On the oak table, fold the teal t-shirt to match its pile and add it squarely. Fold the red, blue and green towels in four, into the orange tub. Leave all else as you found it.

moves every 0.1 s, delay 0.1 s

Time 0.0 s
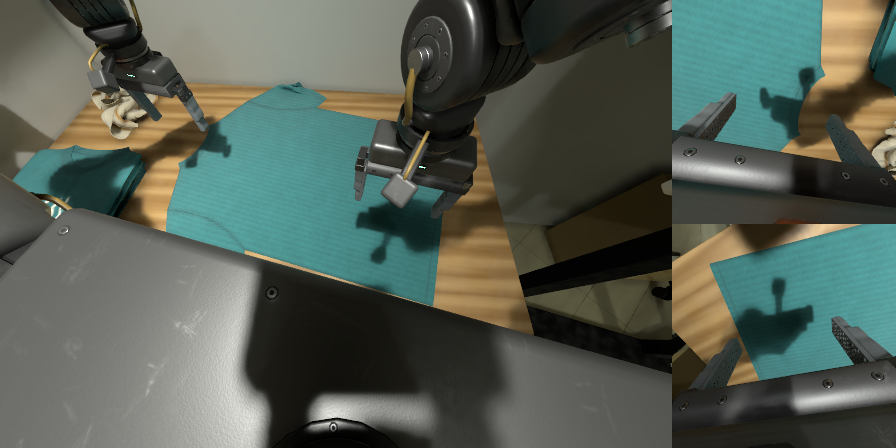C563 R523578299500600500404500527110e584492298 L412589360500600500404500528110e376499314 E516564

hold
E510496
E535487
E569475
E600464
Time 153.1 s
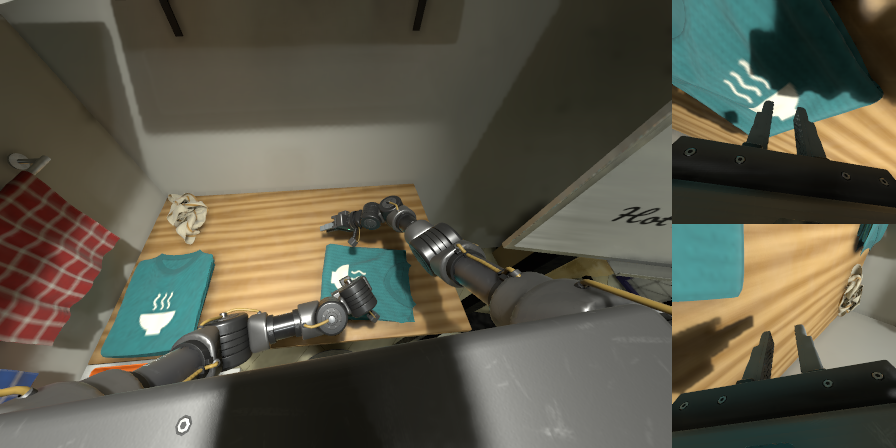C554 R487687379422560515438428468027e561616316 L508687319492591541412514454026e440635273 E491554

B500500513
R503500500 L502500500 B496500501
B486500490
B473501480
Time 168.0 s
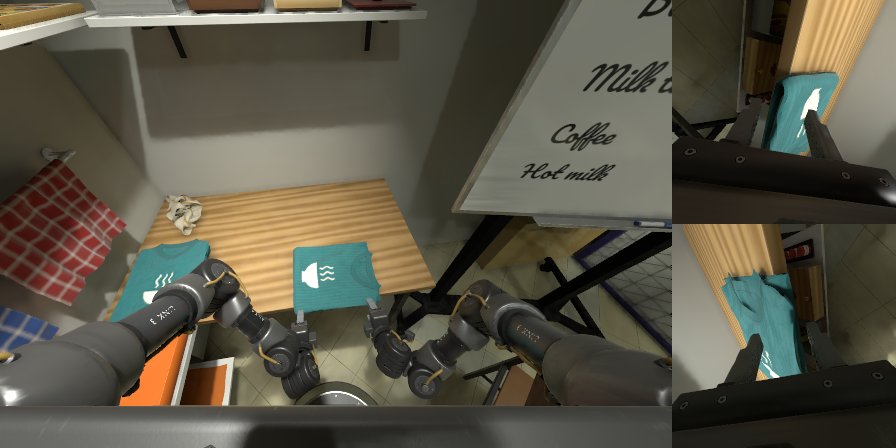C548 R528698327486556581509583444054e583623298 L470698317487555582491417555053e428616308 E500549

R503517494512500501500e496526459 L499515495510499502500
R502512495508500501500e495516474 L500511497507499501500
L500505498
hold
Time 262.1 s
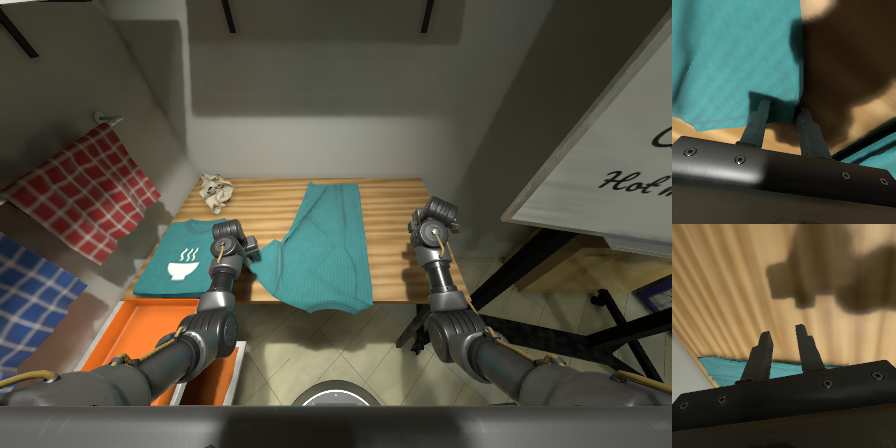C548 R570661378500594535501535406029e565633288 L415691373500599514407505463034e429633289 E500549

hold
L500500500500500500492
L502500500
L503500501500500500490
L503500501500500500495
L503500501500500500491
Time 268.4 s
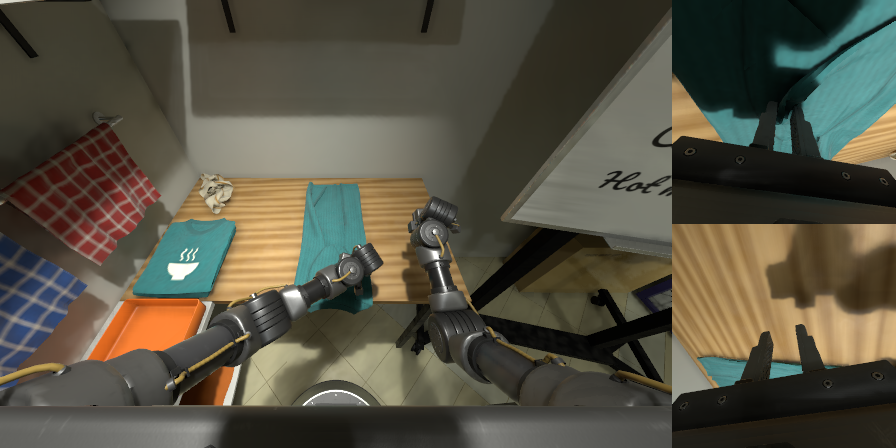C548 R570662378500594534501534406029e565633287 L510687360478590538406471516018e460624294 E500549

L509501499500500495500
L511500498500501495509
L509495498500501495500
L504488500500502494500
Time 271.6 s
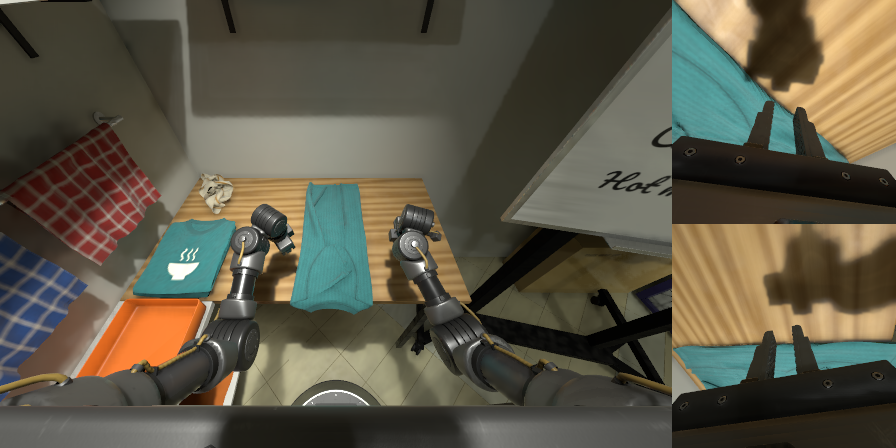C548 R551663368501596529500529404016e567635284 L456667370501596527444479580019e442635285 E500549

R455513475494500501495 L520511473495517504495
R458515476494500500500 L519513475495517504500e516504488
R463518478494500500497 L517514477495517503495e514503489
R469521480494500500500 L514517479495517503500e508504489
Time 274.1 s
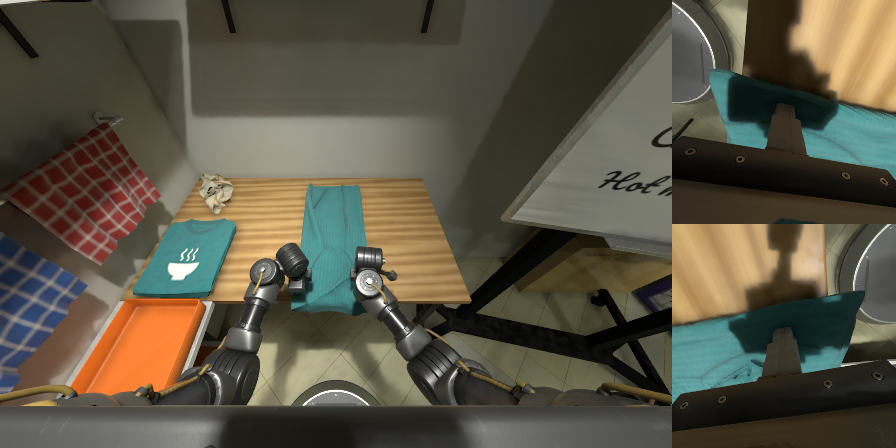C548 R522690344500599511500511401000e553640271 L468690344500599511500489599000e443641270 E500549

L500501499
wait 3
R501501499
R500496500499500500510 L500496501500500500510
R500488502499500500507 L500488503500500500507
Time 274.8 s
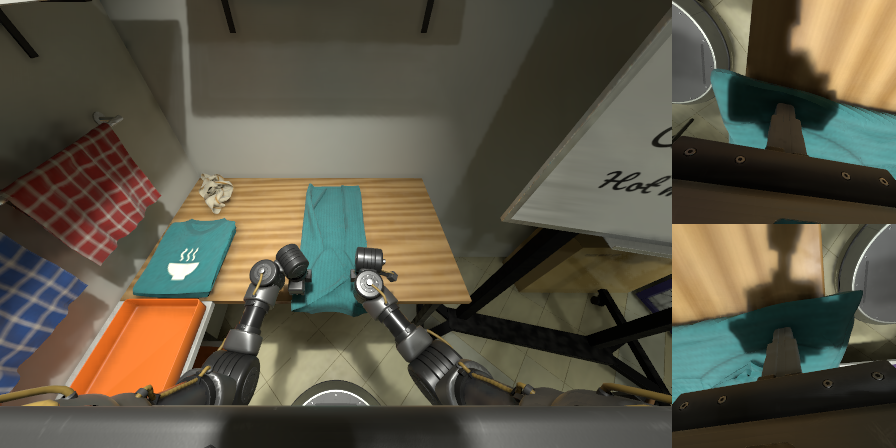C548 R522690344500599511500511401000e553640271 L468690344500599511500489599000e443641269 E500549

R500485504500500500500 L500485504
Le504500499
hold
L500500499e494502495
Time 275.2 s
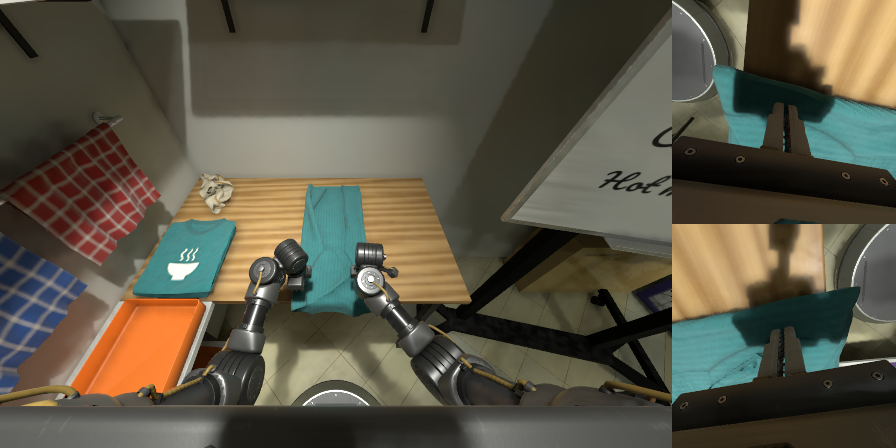C548 R522686345500599511500511401004e555640273 L468686345500599511500489599004e446641269 E500549

Le493502495
R500498501500500500507 L500498501500500500507
R500487508 L500488508e500499505
R501475517501500500517 L500475517500500500518
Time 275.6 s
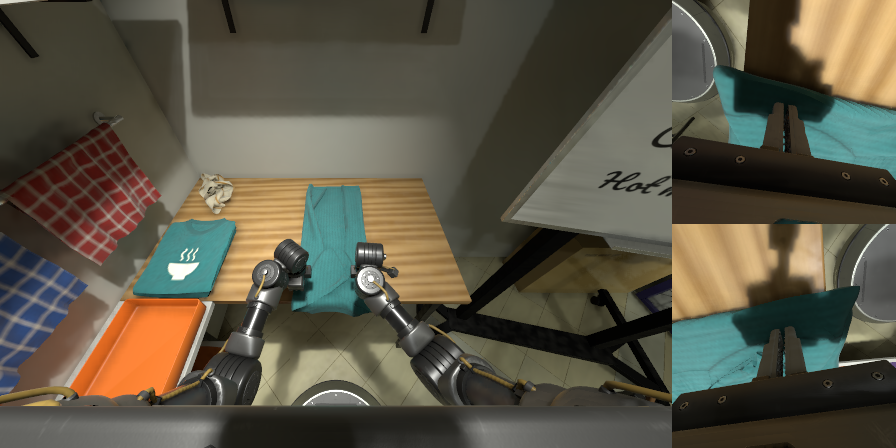C548 R522686345500599511500511401011e555640273 L468686345500599511500489599005e444642268 E500549

R502473529503500500500 L500473528503500500500
R503479537505500500509 L500478537505500500509
R503486541505500500500 L499486541506500500500
R504490542506500500503 L499490542506500500503
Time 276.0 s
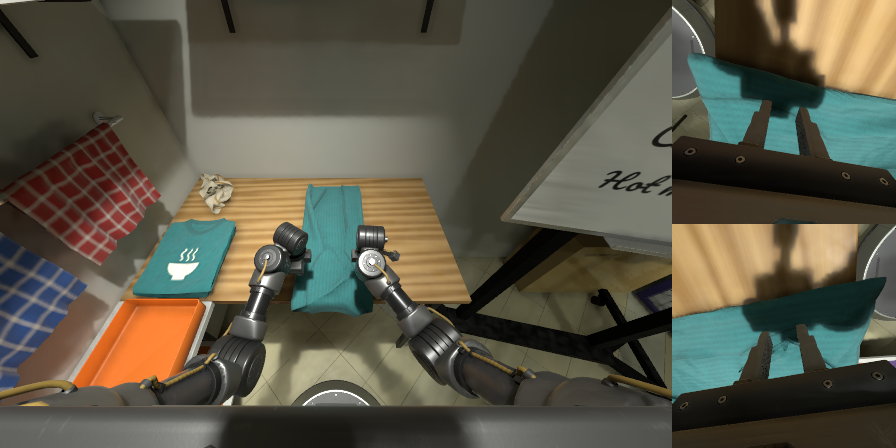C548 R523676357500599515500515401031e555636281 L468676357500599515500485599031e445639276 E500549

R503494535505500500500 L499495534505500500500
R503497525 L500497525
R502499513502500500500 L500499513502500500500
L500499505
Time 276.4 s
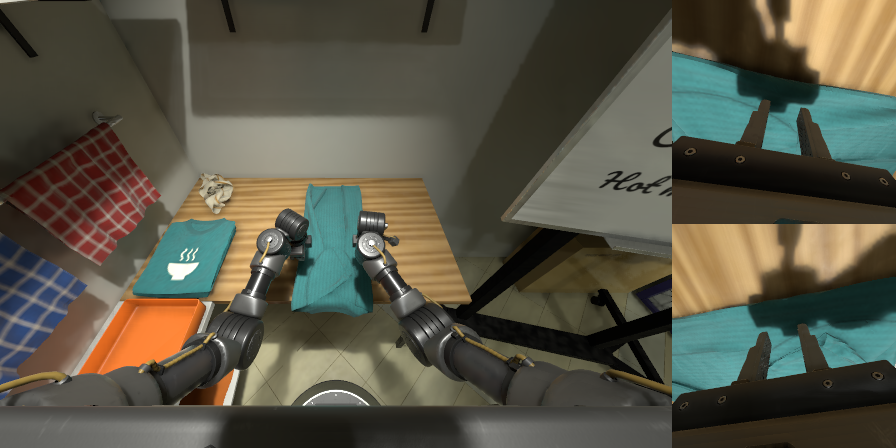C548 R524674370500598520500520402034e549631288 L468674370500598520500480598034e444633286 E500549

hold
hold
R500500500
B502500500
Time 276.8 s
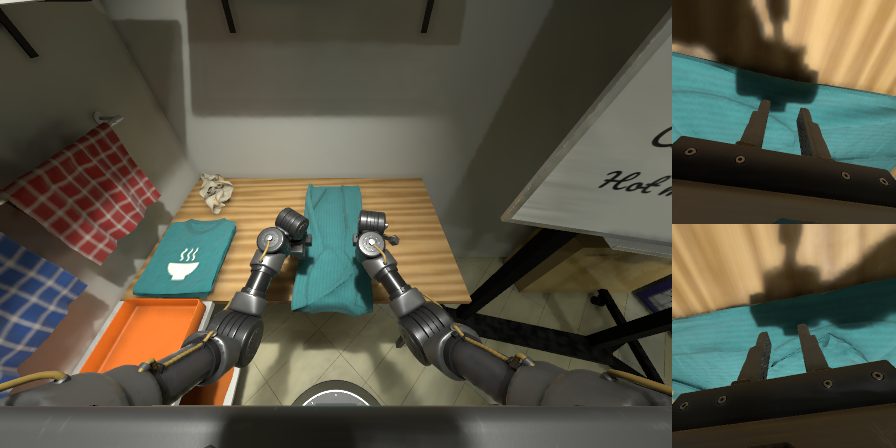C548 R525674370500598521500521402034e549631289 L468674370500598521500479598034e443633287 E500549

B508500500
B518500500
B529500500
B539500500
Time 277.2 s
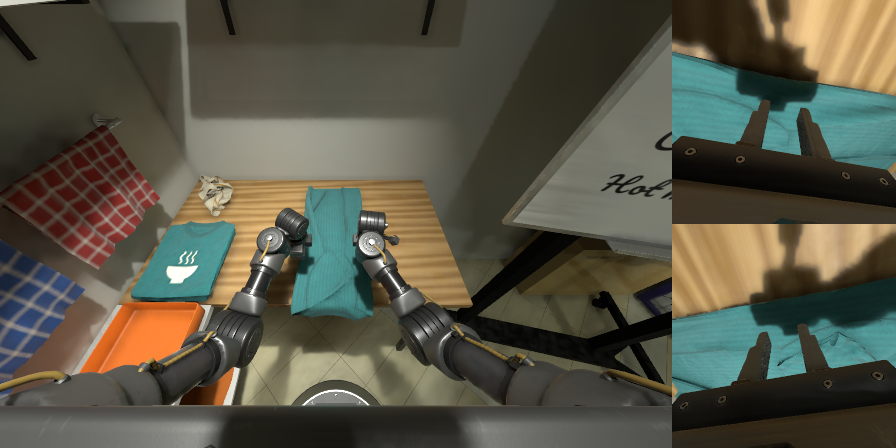C548 R525673371500598521500521402034e549631289 L468673371500598521500479598034e443633287 E500549

B547500500
B553500500
B559500500
B564500500
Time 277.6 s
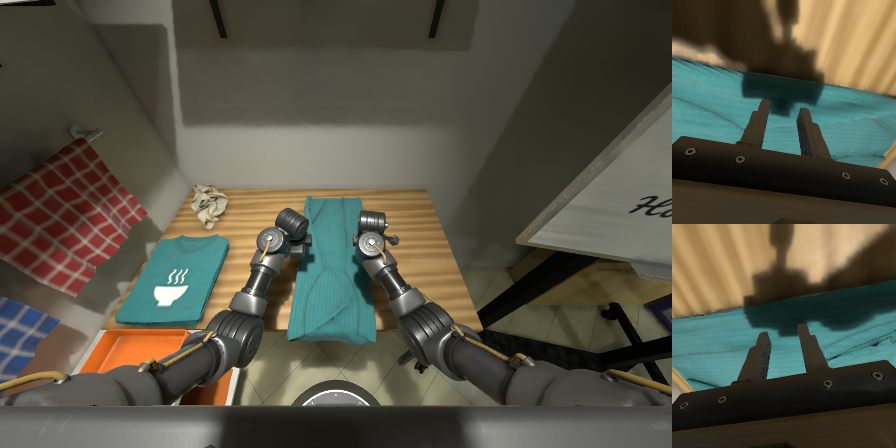C548 R525674370500598521500521402034e549631285 L468674370500598521500479598034e443633284 E500549

B566500500
B566500500
B566500501
B563500501
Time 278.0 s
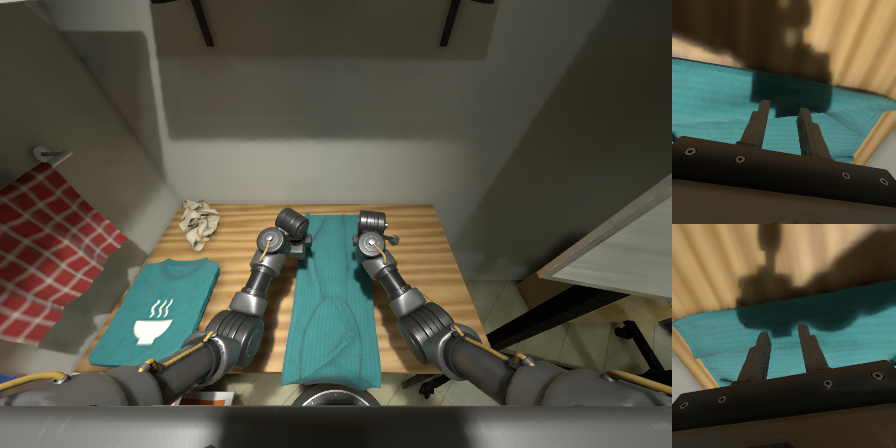C548 R525674370500598521500521402034e549631284 L468674370500598521500479598034e443633283 E500549

B559500500
B554500500
B547500500
B538500500
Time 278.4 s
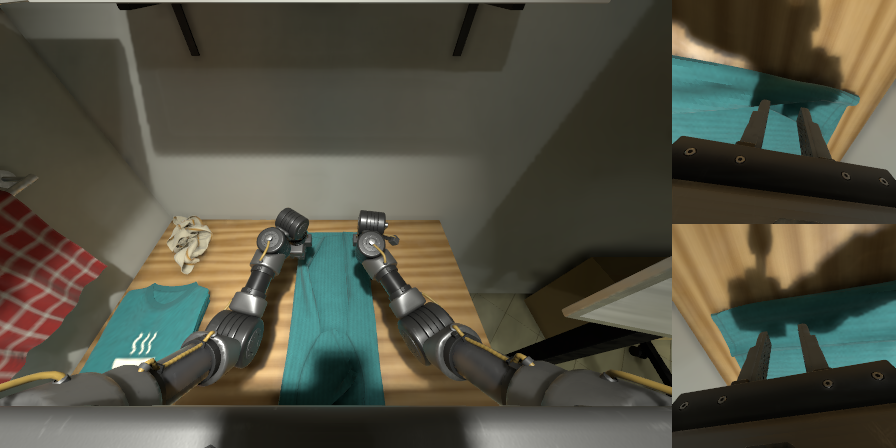C548 R525674370500598521500521402034e549631285 L468674370500598521500479598034e443633284 E500549

B529500500
B519500500
B509500500
hold
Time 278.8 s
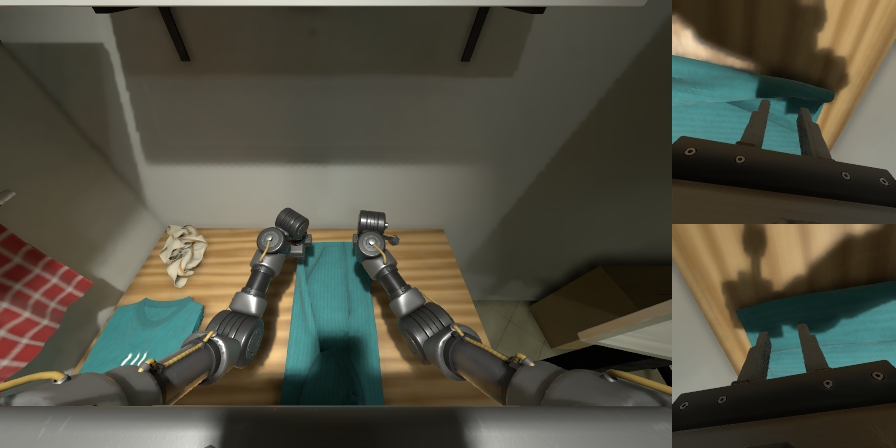C548 R525674370500598521500521402034e549631287 L468674370500598521500479598034e443633286 E500549

hold
hold
hold
R500500501e503505502 L500500501e502505501
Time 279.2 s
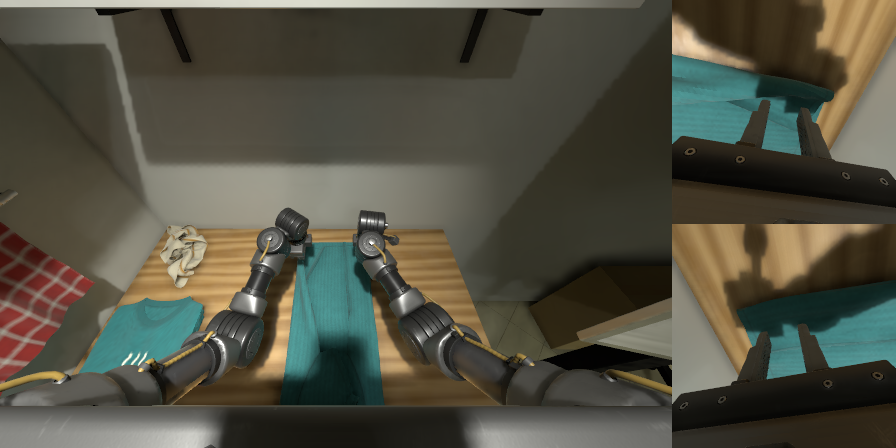C548 R525674371500598521500521402034e549631289 L468674371500598521500479598034e443633288 E500549

Re505509504 Le504510501
Re506512506 Le505513502
Re507513506 Le506514502
R500499500e507515507 L500499500e506516503
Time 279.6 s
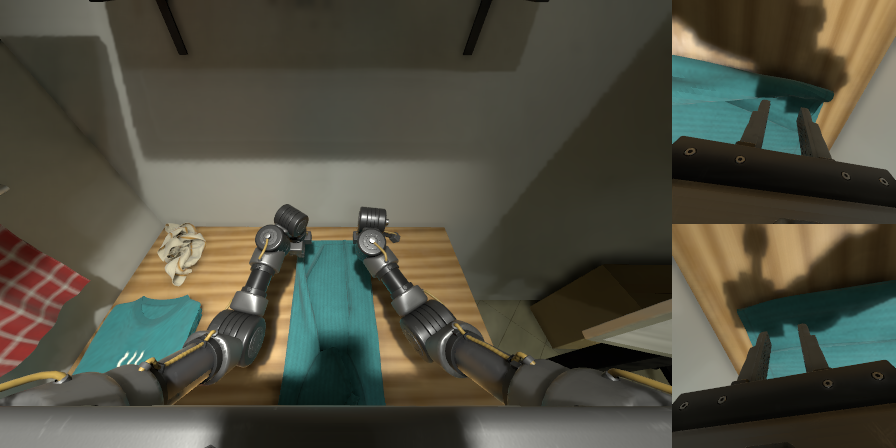C548 R525670370500598521500521402034e550629290 L468670370500598521500479598034e444632288 E500549

Re508516508 Le506518503
Re507517509 Le507518504
Re507517509 Le507518505
Re507516510 Le507518505
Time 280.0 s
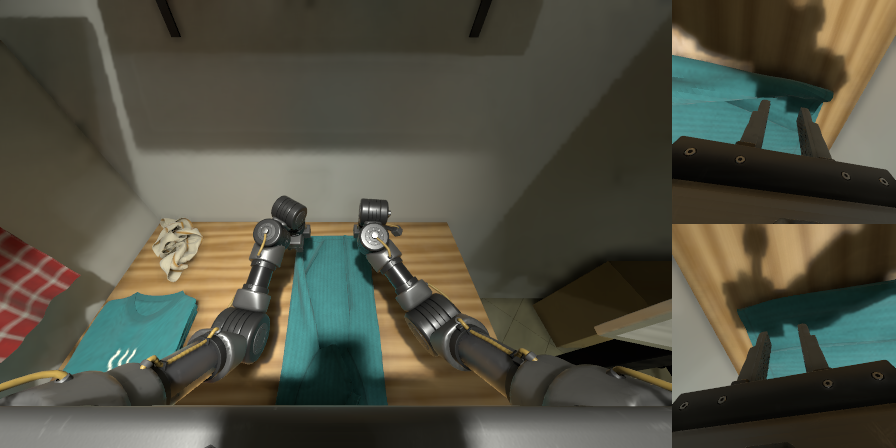C548 R525661370500598521500521402034e554628293 L468661370500598521500479598034e447630289 E500549

Re506515510 Le507517505
Re505515509 Le506516506
R500501500e504513508 Le506514505
R500501500e503511507 Le505512505
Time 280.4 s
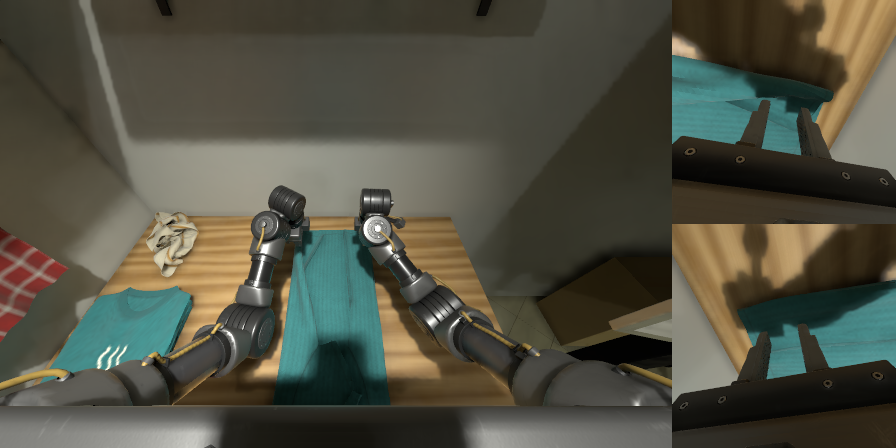C548 R525652370500598521500521402034e556625296 L468652370500598521500479598034e450629291 E500549

Re502508506 L500501500e504509504
Le502507503
hold
hold
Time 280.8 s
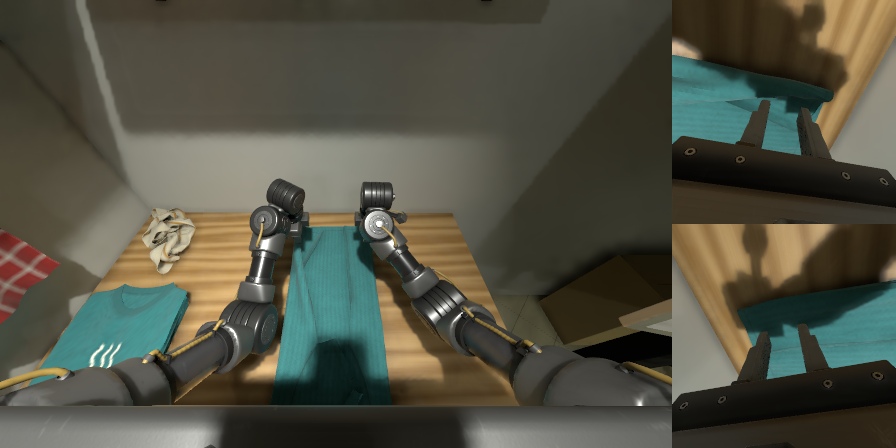C548 R525648370500598521500521402034e557624299 L468648370500598521500479598034e451628292 E500549

hold
hold
R500505510497500500500 L500505509497500500500
R500509521493500500500 L500510520493500500500
R500514534489500500500 L500515533489500500500
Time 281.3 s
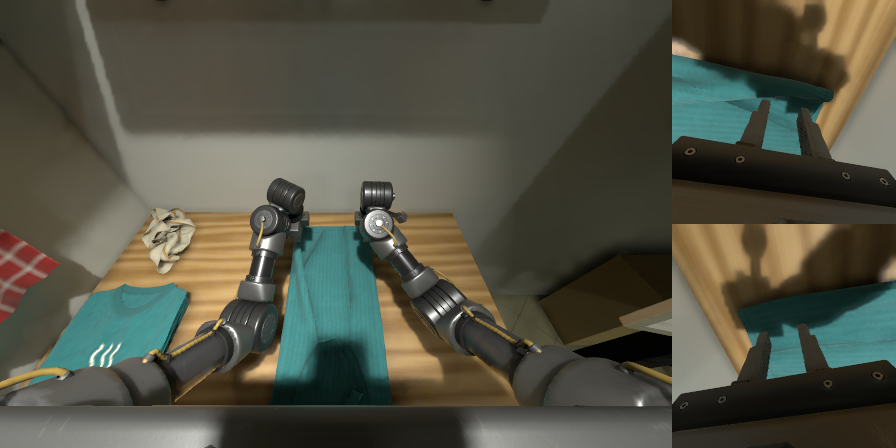C548 R525648372500598520500520402034e556624300 L468648372500598520500480598034e451627294 E500549

R500517541487500500500 L500517540487500500500
R499515535489500500500 L500514535489500500500
R498510523492500500500 L500510524492500500500
R499504511 L500504512
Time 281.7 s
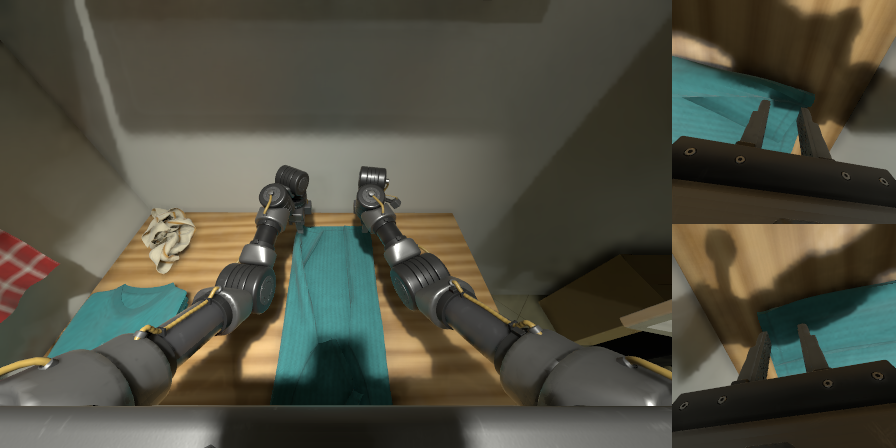C548 R525655385500600503500503400034e543609310 L469655385500600503500497600034e451613309 E500549

L500500504499500500500
hold
R500500501
hold
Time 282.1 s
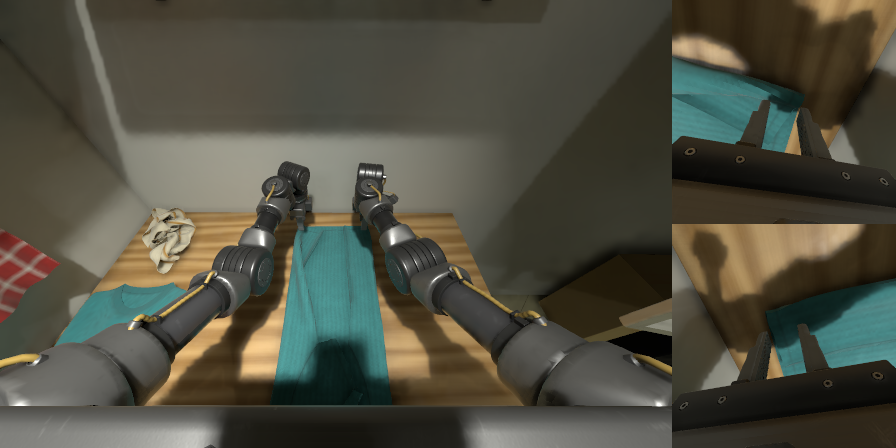C548 R524656389500600500500500400034e541604314 L468656389500600500500500600034e450607314 E500549

hold
hold
R501503500499500500500 L500503500
R502507501 L500507501499500500500
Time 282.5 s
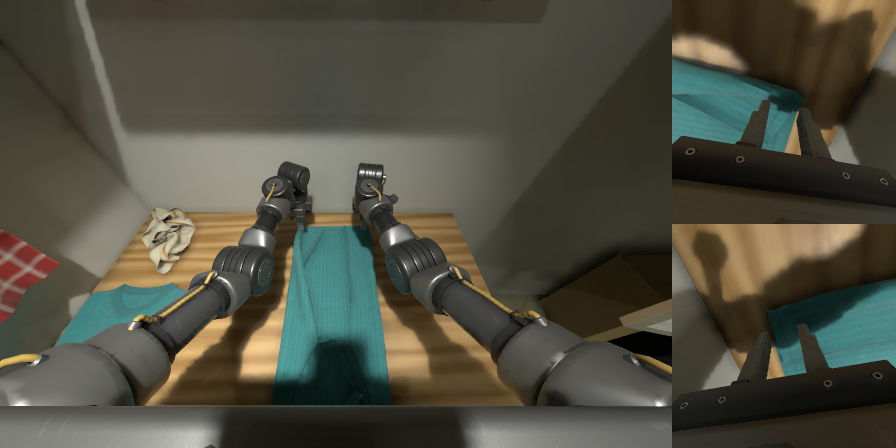C548 R524656389500600500500500400034e541603314 L469656389500600500500500600034e450607314 E500549

R502511503498500500500 L499511503498500500500
R503514504498500500500 L499513504498500500500
R504516504498500500500 L500514504498500500500
R504515503498500500500 L500514504498500500500
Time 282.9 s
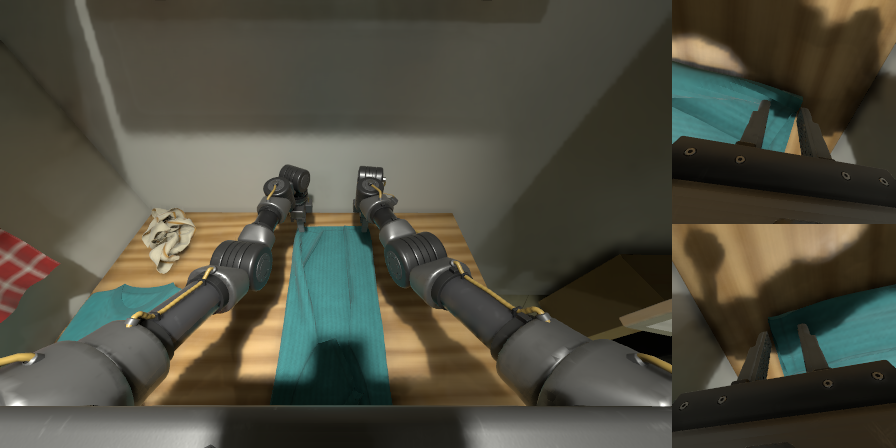C548 R526661390500600497500497400034e540600316 L468661390500600497500503600034e449605316 E500549

R503512503498500500500 L500511503498500500500
R501508502 L499508502
R500504501 L500504501
hold
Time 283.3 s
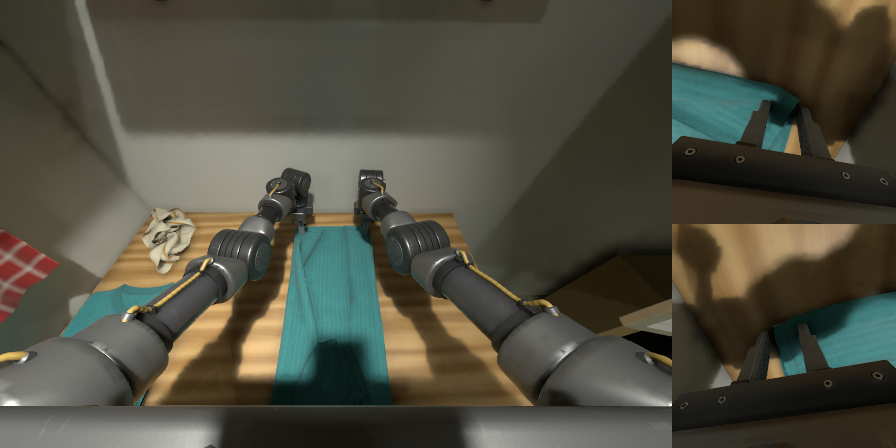C548 R526665391500600495500495400034e540594320 L468665391500600495500505600034e449600319 E500549

R500503501500500500500
hold
R500502500
hold
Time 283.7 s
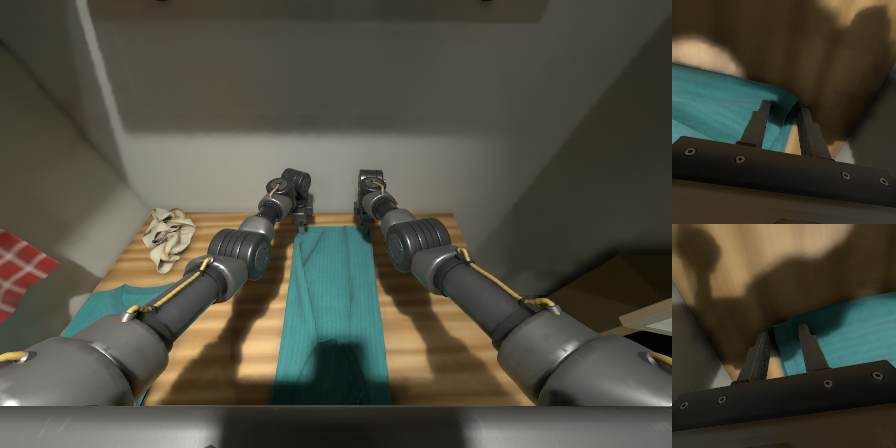C548 R526665391500600494500494400034e540593321 L468665391500600495500505600034e449599320 E500549

hold
hold
R500502499500500500496 L500501499500500500496
R500502497500500500490 L500501498500500500490
R500502496 L500501497
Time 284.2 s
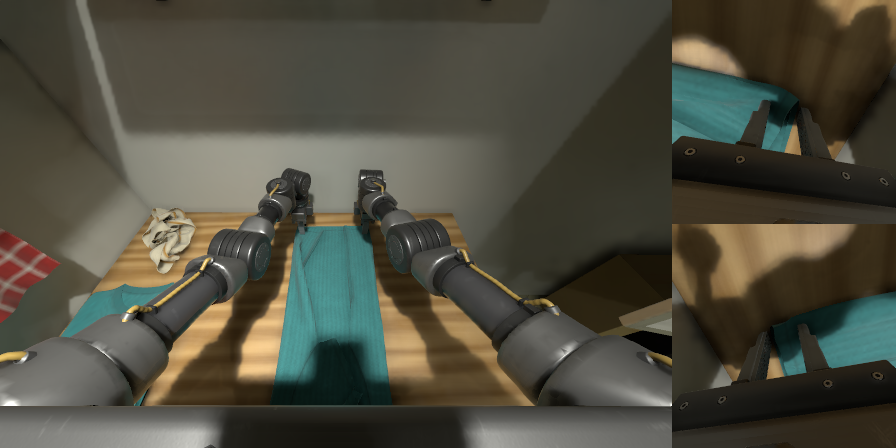C548 R526665391500600494500494400031e540594320 L468665391500600495500505600034e449600320 E500549

R500503496500500500492 L500501497500500499490
R501503496 L500501497
R501503496500500500494 L500501497500500500497
R500503496 L500501497
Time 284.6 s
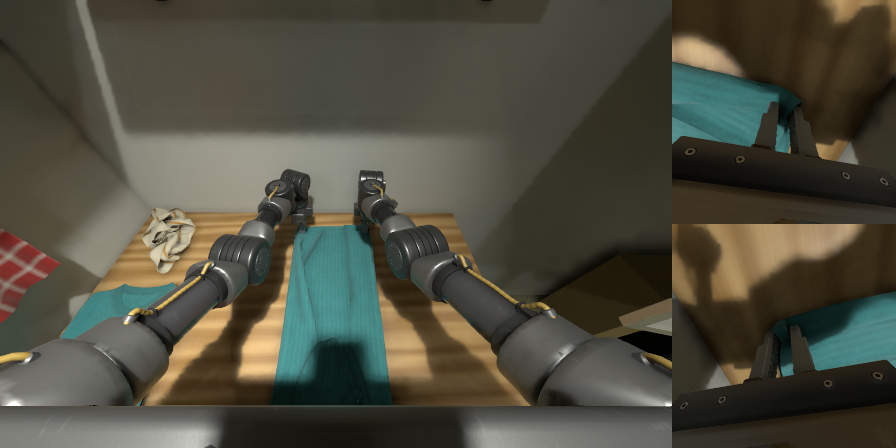C548 R526665390500600495500495400017e540597318 L468665390500600495500505600015e449602318 E500549

R500503496500500500494 L500502496500500500494
R501503495500500499494 L500501496499499500494
R501503494 L500502495
L500502497500500500500
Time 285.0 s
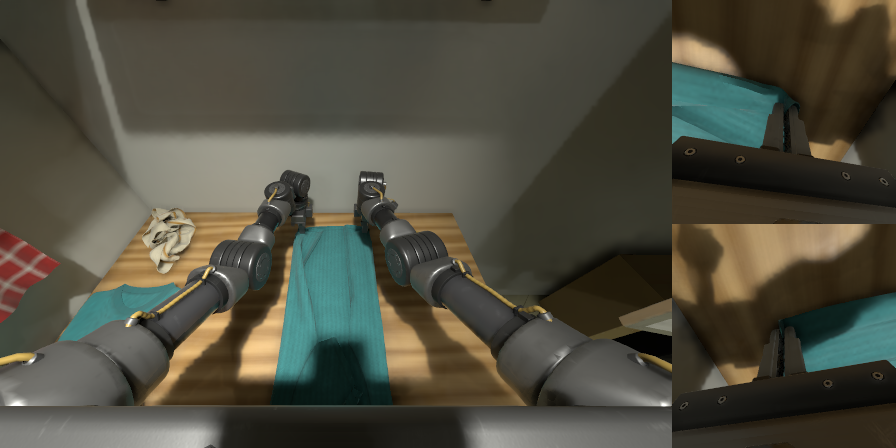C548 R526665388500600495500495400004e540600317 L468664388500600495500505600004e449605316 E500549

hold
R500503498499500500490
hold
hold
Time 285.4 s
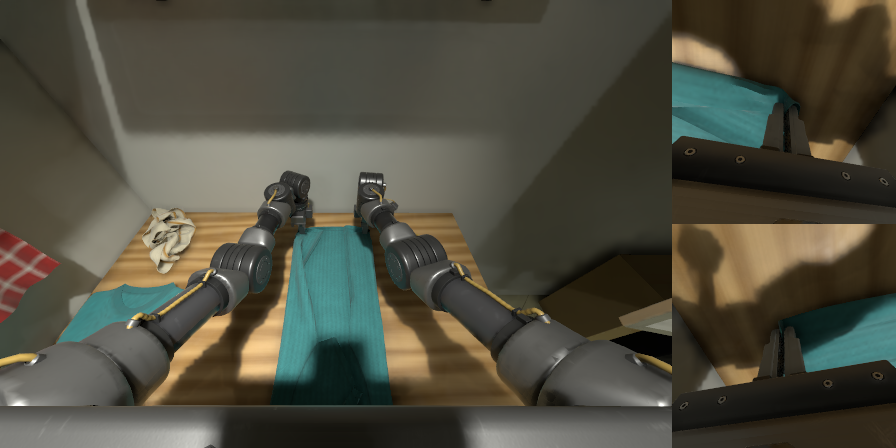C548 R526665387500600495500495400004e540601316 L468664387500600495500505600004e449606315 E500549

R501495497503500500500 L500494498502500500500
R501487495506500500500 L500487496505500500500
R500479491509500500500 L500479492509500500500
R499474487511500500500 L500475488512500500500
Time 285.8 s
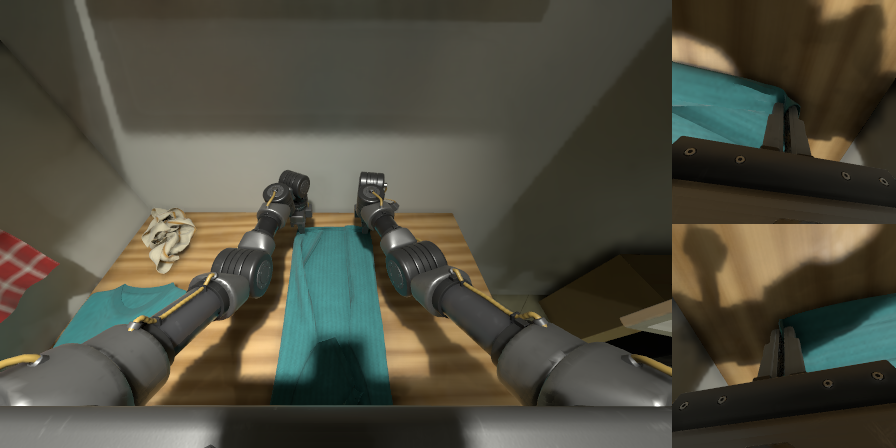C548 R527663386500600498500498400004e542606312 L468662386500600498500502600004e449609312 E500549

R499476483513500500500 L499476484513500500500
R498480481513500501500 L499481482513500501500
R498485479513500501500 L499485480513500501500
R498488478512500500500 L499488480512500500500
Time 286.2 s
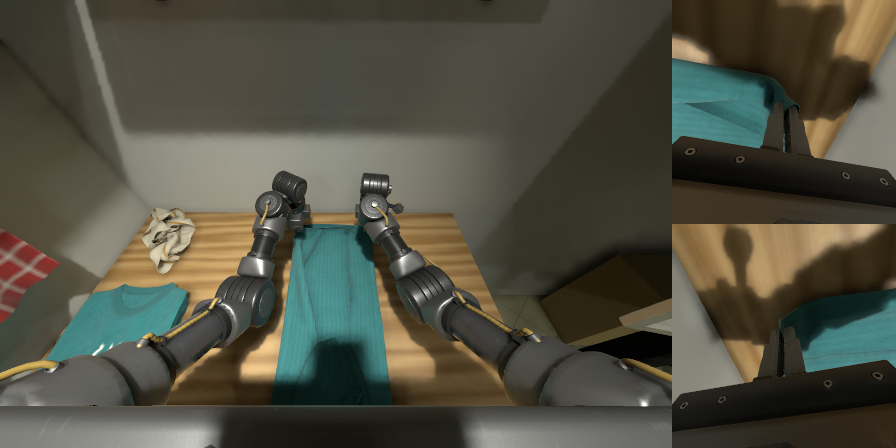C548 R526653381500599516500516401004e550619304 L468653381500599516500484599004e450622301 E500549

R499492480510500500500 L499491482510500500500
R499495485507499501500 L499495486507499500500
R499499491504499501500 L500499492504500500500
R499500497
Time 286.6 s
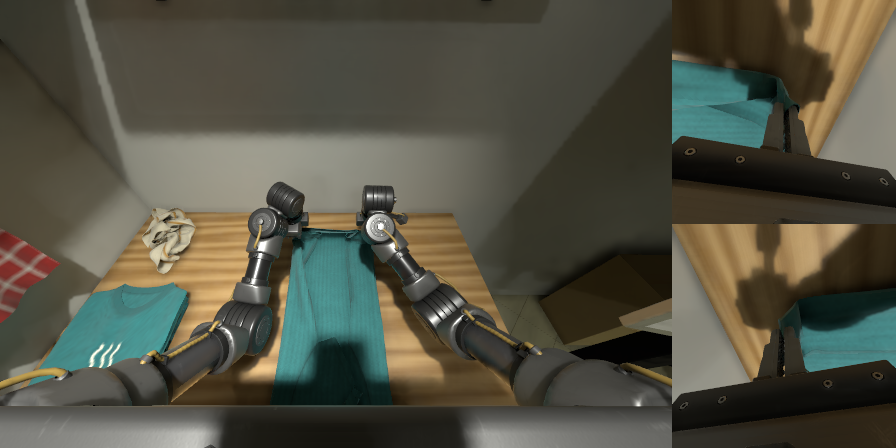C548 R526649374500596530500530404004e558626297 L468649374500596530500470596004e448630291 E500549

hold
hold
L500499500
hold
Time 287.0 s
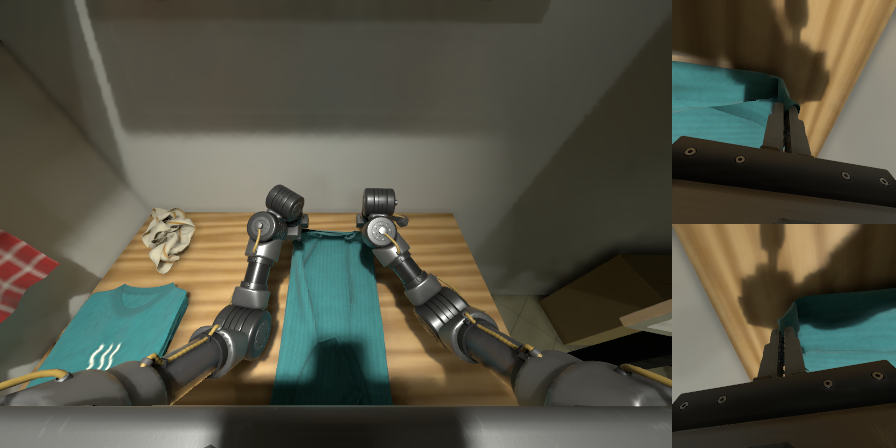C548 R526649373500595531500531405004e559627296 L468650373500595531500469595004e448631290 E500549

hold
L499499500
hold
L500499500
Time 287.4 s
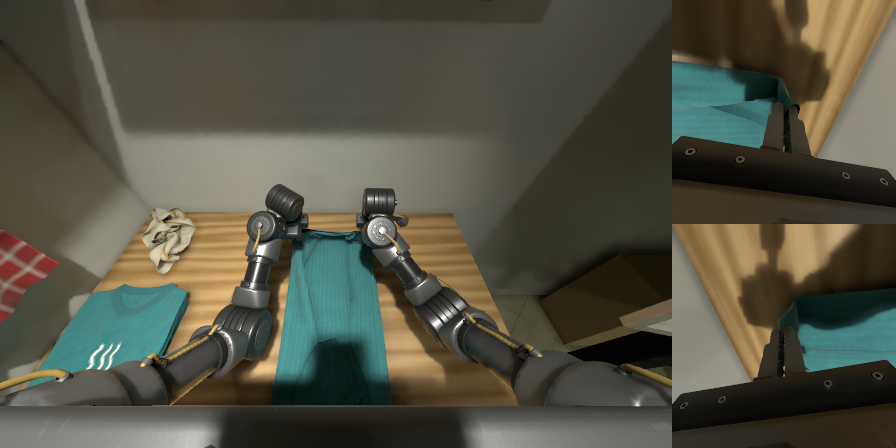C548 R526649373500595531500531405004e559627296 L467649373500595531500469595004e448630290 E500549

hold
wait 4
R500498500 L500499500
R500493500e500494500 L500493500e499494500
R500485500e500485500 L500485500e499485500
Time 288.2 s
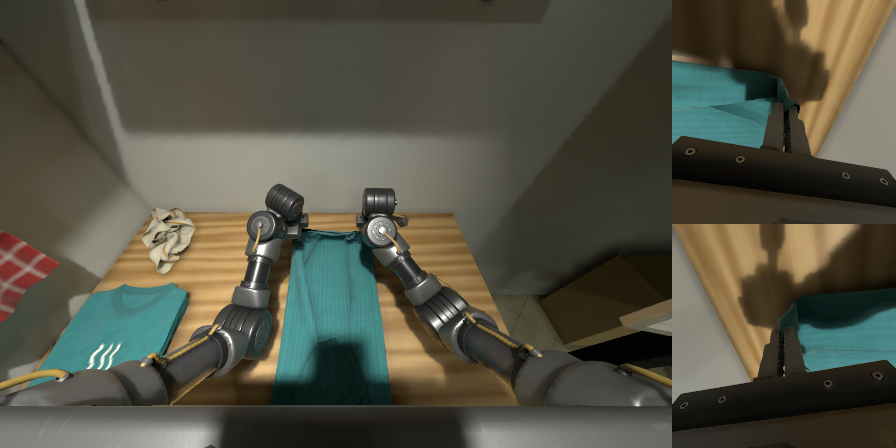C548 R526649373500595531500531405004e559627296 L467649373500595531500469595004e448630290 E500549

R500477499e501478500 L500477500e499478500
R500472499e501476502 L500472499e501476501
R500472499e501476502 L500472500e501476502
R500475500e501477501 L500474500e501477501
